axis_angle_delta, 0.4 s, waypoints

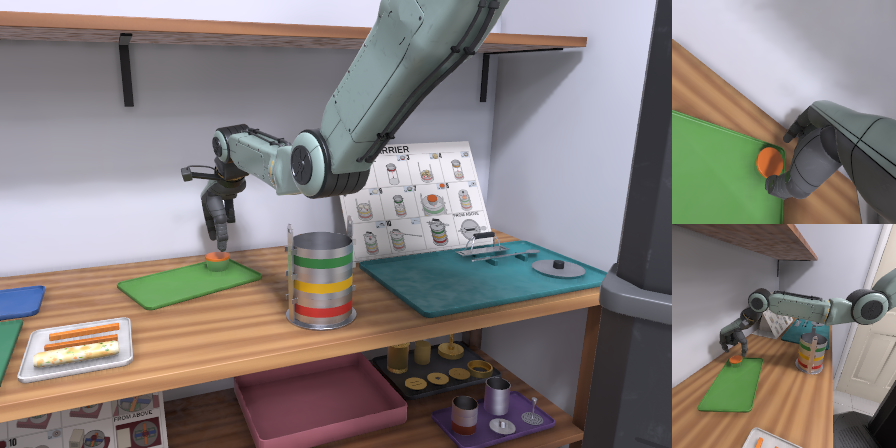R 789 -263 78, 0 0 -100, 87 -49 0, 43, tips 20 14 149, 20 99 150, 8 53 90, -13 48 80. Base. Camera -114 542 433, 56 -79 -26, -82 -58 1

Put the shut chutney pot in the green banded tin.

position: 0.1 0.1 -3.7; rotation: 0.28 -0.32 -0.90 0.3; gripper: 4.3; thumb: 0.0 0.0 0.0; index: 0.0 0.0 0.0; middle: 0.0 0.0 0.0; ring: 0.0 0.0 0.0
